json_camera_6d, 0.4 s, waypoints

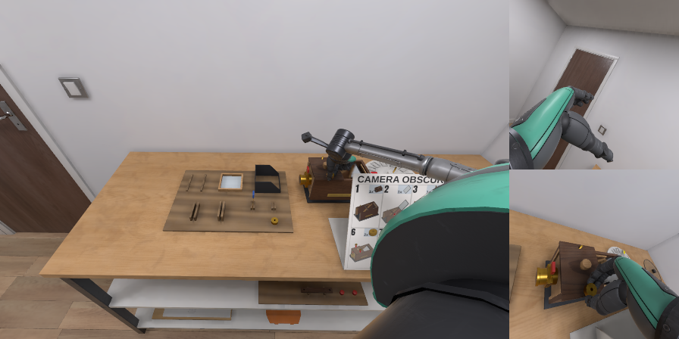R 275 17 772, 0 75 66, 58 -54 61, 17, tips 14 29 125, 24 62 125, 7 60 126, -10 42 56, -22 42 51. L -587 -22 2, 27 -52 81, 84 53 6, 96, tips 15 12 123, 21 -106 124, 4 -106 125, -13 -107 122, -28 -104 102. Base. Head -30 41. Camera 668, 0 -75 -66
{"right": {"position": [0.275, 0.017, 0.772], "rotation": [-0.816, -0.382, 0.433, 0.577, -0.538, 0.614], "gripper": 0.017, "thumb": [0.014, 0.029, 0.125], "index": [0.024, 0.062, 0.125], "middle": [0.007, 0.060, 0.126], "ring": [-0.010, 0.042, 0.056], "little": [-0.022, 0.042, 0.051]}, "left": {"position": [-0.587, -0.022, 0.002], "rotation": [0.462, -0.671, -0.580, 0.844, 0.533, 0.056], "gripper": 0.096, "thumb": [0.015, 0.012, 0.123], "index": [0.021, -0.106, 0.124], "middle": [0.004, -0.106, 0.125], "ring": [-0.013, -0.107, 0.122], "little": [-0.028, -0.104, 0.102]}, "base": [0.000, 0.000, 0.000], "head": [-0.520, 0.717]}

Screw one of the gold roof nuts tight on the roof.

{"right": {"position": [0.273, 0.018, 0.772], "rotation": [-0.141, -0.645, 0.751, 0.990, -0.097, 0.103], "gripper": 0.002, "thumb": [0.017, 0.045, 0.120], "index": [0.022, 0.055, 0.123], "middle": [0.006, 0.052, 0.123], "ring": [-0.010, 0.042, 0.056], "little": [-0.022, 0.042, 0.051]}, "left": {"position": [-0.587, -0.022, 0.003], "rotation": [0.462, -0.671, -0.580, 0.844, 0.533, 0.055], "gripper": 0.096, "thumb": [0.015, 0.012, 0.123], "index": [0.021, -0.106, 0.124], "middle": [0.004, -0.106, 0.125], "ring": [-0.013, -0.107, 0.122], "little": [-0.028, -0.104, 0.102]}, "base": [0.000, 0.000, 0.000], "head": [-0.517, 0.715]}
